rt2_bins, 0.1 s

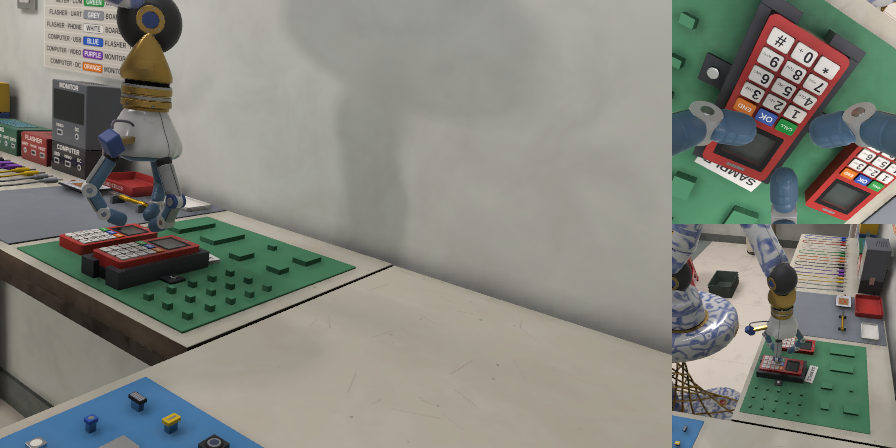R 412 -139 912, 0 -1 -100, 9 100 -1, 36, tips 0 -27 134, 22 13 133, -22 13 132. Base. Camera -83 -678 1122, 86 45 -24, 49 -86 13

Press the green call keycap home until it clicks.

0 127 126 134 128 128 128 183 128 128 127 128 128 128 128 128 128 128 128 128
